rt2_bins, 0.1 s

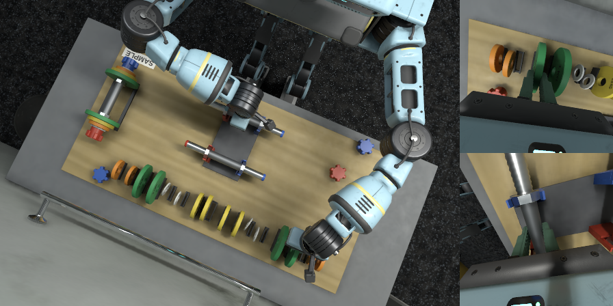R 430 -27 79, 0 0 -100, 100 0 0, 24. L 729 274 111, 27 0 -96, 0 -100 0, 13. Base. Camera 664 36 1160, -10 -5 -99, -40 92 -1

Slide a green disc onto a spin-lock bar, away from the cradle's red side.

0 128 128 128 128 128 128 161 128 128 128 128 128 128 255 128 128 128
